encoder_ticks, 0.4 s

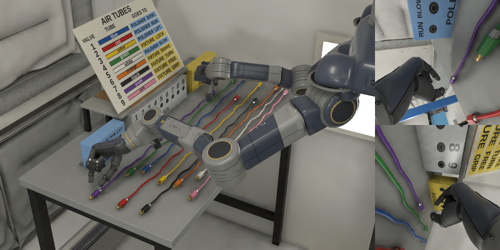R joints 11 50 -51 65 -21 -86 13, 649 -240 54, 1 -77 -64, 100 1 0, 9, tips 15 29 124, 15 64 125, 6 44 74, -10 40 66, -22 39 60. L joints 47 70 -89 67 12 -66 20, 646 459 53, 0 76 -65, -100 -1 0, 10, tips 15 -29 125, 15 -64 126, 6 -44 75, -10 -40 66, -21 -39 60. Torso joints 595. Base. Camera -170 1330 933, 44 -74 -52, -87 -50 -1
2175,2619,1470,2788,1813,1073,2194,9,15,29,124,15,64,125,6,44,74,-10,40,66,-22,39,60,2587,2839,1039,2805,2179,1301,2279,10,15,-29,125,15,-64,126,6,-44,75,-10,-40,66,-21,-39,60,595,0,0,2048

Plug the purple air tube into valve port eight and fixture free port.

2173,2612,1468,2777,1808,1084,2204,9,15,29,124,15,64,125,7,43,75,-10,40,67,-21,39,60,2583,2830,1037,2794,2170,1309,2285,10,15,-29,124,15,-64,125,6,-44,74,-10,-40,66,-21,-39,60,595,0,0,2048
